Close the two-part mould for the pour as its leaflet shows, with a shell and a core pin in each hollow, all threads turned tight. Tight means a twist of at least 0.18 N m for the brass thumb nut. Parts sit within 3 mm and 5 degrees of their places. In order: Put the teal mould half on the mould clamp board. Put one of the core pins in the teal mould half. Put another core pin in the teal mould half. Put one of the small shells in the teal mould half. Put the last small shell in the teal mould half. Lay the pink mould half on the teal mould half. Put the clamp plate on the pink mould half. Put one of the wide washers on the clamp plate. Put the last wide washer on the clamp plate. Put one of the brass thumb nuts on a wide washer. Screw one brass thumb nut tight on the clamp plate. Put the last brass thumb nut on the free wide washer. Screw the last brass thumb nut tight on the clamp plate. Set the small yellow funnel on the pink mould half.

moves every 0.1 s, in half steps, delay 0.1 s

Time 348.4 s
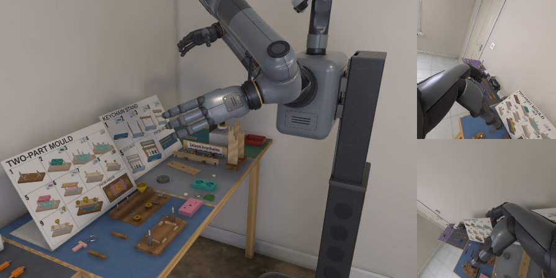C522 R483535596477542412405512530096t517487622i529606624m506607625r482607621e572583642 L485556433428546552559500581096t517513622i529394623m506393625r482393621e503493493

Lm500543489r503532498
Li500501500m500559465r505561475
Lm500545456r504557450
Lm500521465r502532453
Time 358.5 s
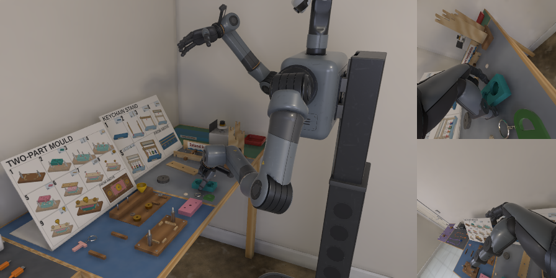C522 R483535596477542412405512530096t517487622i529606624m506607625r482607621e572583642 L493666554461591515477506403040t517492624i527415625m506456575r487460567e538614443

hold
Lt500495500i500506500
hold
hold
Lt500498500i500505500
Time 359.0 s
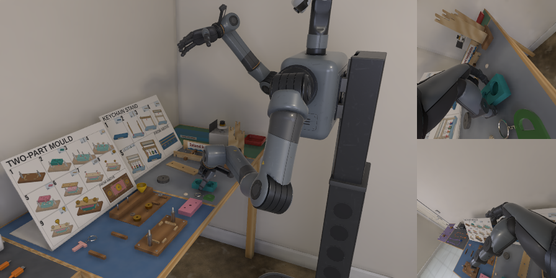C522 R483535596477542412405512530096t517487622i529606624m506607625r482607621e572583642 L493666554461591515477506403033t517488624i526421625m506456575r487460567e538614443

Lt500498500i500505500
hold
Lt500501500i500500501
Lt500496500i500504500m500500499r500500499
Lt500491499i499508499m500500497r500500497
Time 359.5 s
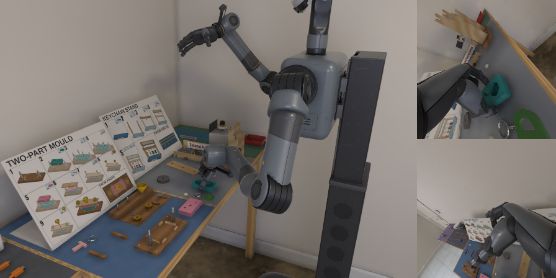C522 R483535596477542412405512530096t517487622i529606624m506607625r482607621e572583642 L493666554461591515477506403031t517487624i526424625m506456574r487460566e538614443

Lt500488499i499511498
Lm500500497r500500497
Lt502487498i499513497m500500497r500500497
Lm500500497r500500497
Lm500500497r500500497
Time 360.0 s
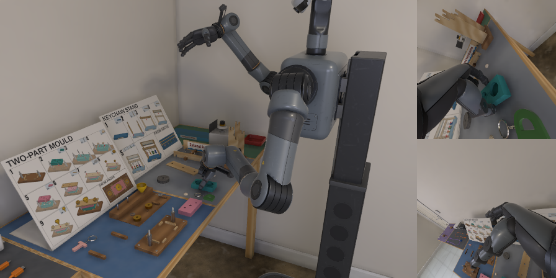C522 R483535596477542412405512530096t517487622i529606624m506607625r482607621e572583642 L493666554461591515477506403028t516485624i526426625m506456570r487460562e538614443

Lm500500497r500500497
L500494500
L500482500m500500497r500499498
L500464500
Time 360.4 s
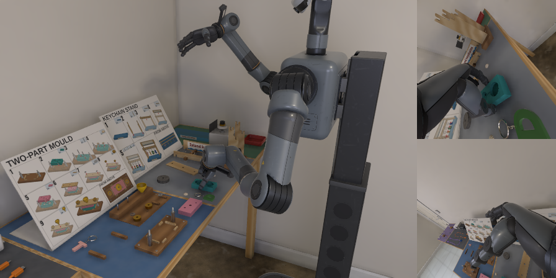C522 R483535596477542412405512530096t517487622i529606624m506607625r482607621e572583642 L493665554461591515477506403028t516485623i526426625m506456567r487460559e538613443

L501444502
L497424493500498500500m500499498r500499499
L493408481500496500500
L484418461500484500500
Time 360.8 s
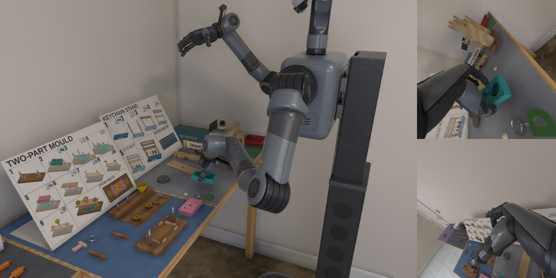C522 R483535596477542412405512530096t517487622i529606624m506607625r482607621e572583642 L493651553461591514478506403028t516485623i526426625m506455564r487458557e535610439

L474448435500462500500e555496476
L466474417500446500500
L462490405501442502500
L459498398499442503500
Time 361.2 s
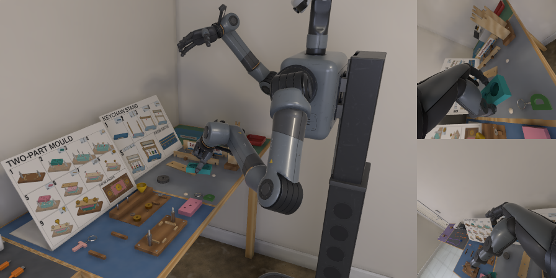C522 R483535596477542412405512530096t517487622i529606624m506607625r482607621e572583642 L486641538459591503508507401028t516485623i526426625m506455564r487458557e549609434

L458504396498442501500
L456504397498442501500
L456502397499442503500
L456502397499440503500
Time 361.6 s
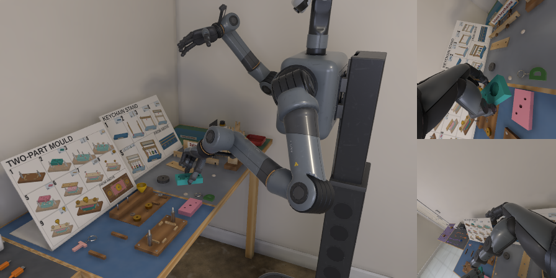C522 R483535596477542412405512530096t517487622i529606624m506607625r482607621e572583642 L477641515461591485549507413028t516485623i526426625m506455564r487458557e566609435

L456502397500440500500
L456502397500442500500
L454502398498442501500
L457512403498444501500
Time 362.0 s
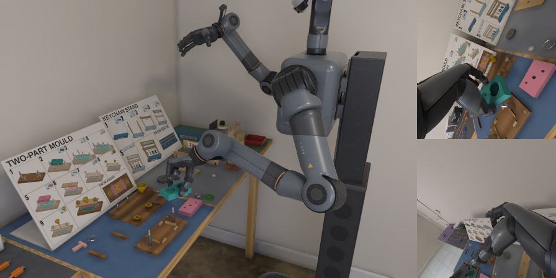C522 R483535596477542412405512530096t517487622i529606624m506607625r482607621e572583642 L468641495470591472578507438028t516485623i526426625m506455564r487458557e571612440

L463530414499450503500
L475552437498464501500
L488572470498484501500
L496574491
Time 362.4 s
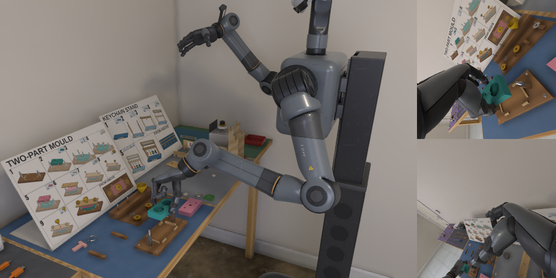C522 R483535596477542412405512530096t517487622i529606624m506607625r482607621e572583642 L460649475482591462595507471028t516485623i526426625m506455564r487458557e572617449

L499558498
L500534500500500500500
L501514502
hold
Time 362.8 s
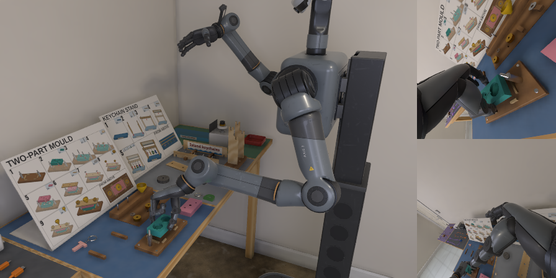C522 R483535596477542412405512530096t517487622i529606624m506607625r482607621e572583642 L460660475482591462596507471028t516485623i526426625m506455564r487458557e573617450

hold
L503500501
L502504499504500499500
L500508500506500498500
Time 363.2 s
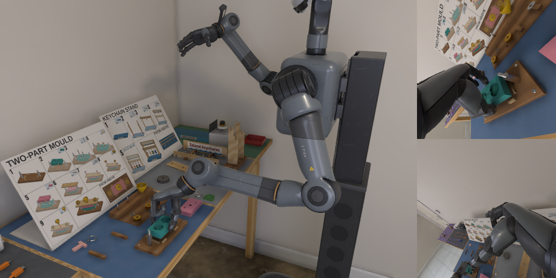C522 R483535596477542412405512530096t517487622i529606624m506607625r482607621e572583642 L460660475482591463596507471028t516485623i526426625m506455564r487458557e574617450

L500510500t503487499r500499499
L500510500
L502512499
L502510499
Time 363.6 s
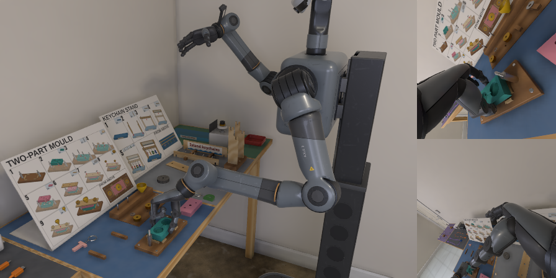C522 R483535596477542412405512530096t517487622i529606624m506607625r482607621e572583642 L460663475482592464596507471028t517485624i526426625m506455564r486457556e574617451

hold
L500500500
hold
L500500500
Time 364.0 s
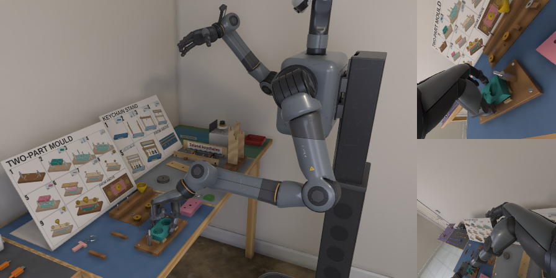C522 R483535596477542412405512530096t517487622i529606624m506607625r482607621e572583642 L460663475483592464596507472028t516485624i526425625m506455564r486457556e574617451

hold
hold
hold
L500494500
L500488500
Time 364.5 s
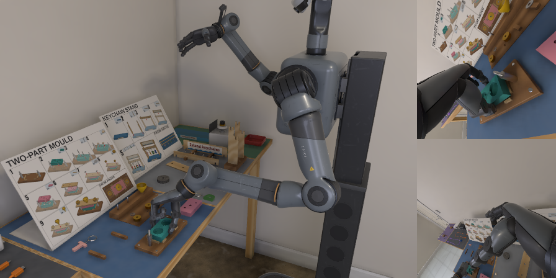C522 R483535596477542412405512530096t517487622i529606624m506607625r482607621e572583642 L460662475483592464596507471028t517485624i526426625m506455564r486457556e574617451

L500490500
hold
hold
hold
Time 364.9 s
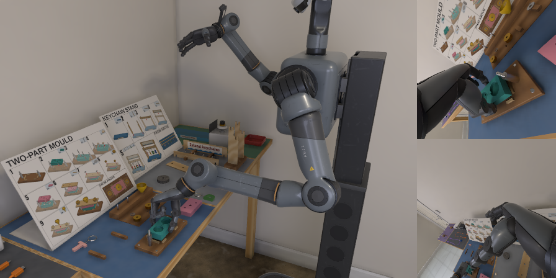C522 R483535596477542412405512530096t517487622i529606624m506607625r482607621e572583642 L460661475483592464596507471028t517485624i526426625m506455564r486457556e574617450

L500504500
L500508500500502500500
L499510498
L501508497
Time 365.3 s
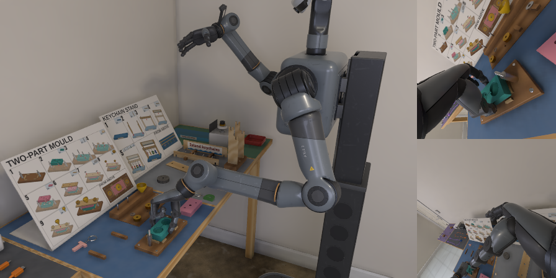C522 R483535596477542412405512530096t517487622i529606624m506607625r482607621e572583642 L460663475482592464595507471028t517485624i526426625m506455564r486457556e574617450

hold
hold
Lt503488498i499512498
Lt501494499i499506499
L500502500t500501500i500501500
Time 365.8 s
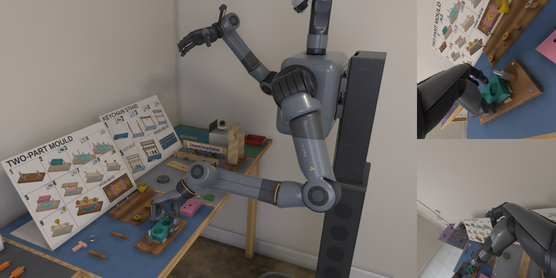C522 R483535596477542412405512530096t517487622i529606624m506607625r482607621e572583642 L460663475482592464595507471029t517485623i526425625m506455564r486457556e574617450

Li500499500
Lt500502500i500499500
Lt500502500i500498500
Lt500503500i500497500
Lt501505500i501494500m500501505r500502504
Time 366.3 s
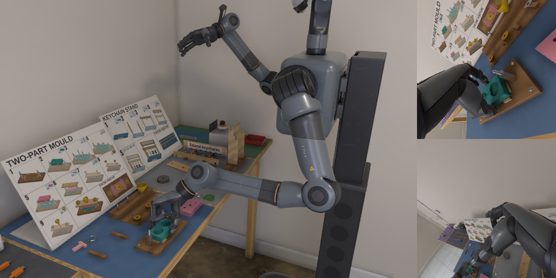C522 R483535596477542412405512530096t517487622i529606624m506607625r482607621e572583642 L460663475482592464595507471033t516488623i526422625m506455564r486457556e574617450

Lt500503500m500502507r500501505
Lm500502508r500500506
Lm500500506r500501506
Lm500499504
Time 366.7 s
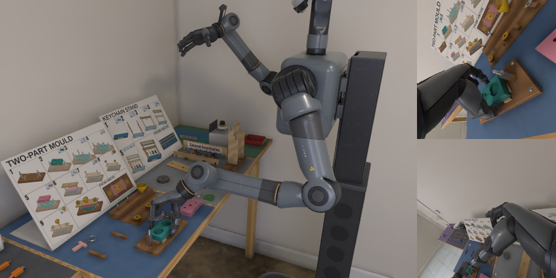C522 R483535596477542412405512530096t517487622i529606624m506607625r482607621e572583642 L460663475482592464595507471038t516491623i527417625m506457572r487458563e574617450

Lr500501504
hold
Lm500500501
hold
R499500498
R498498494496500500500
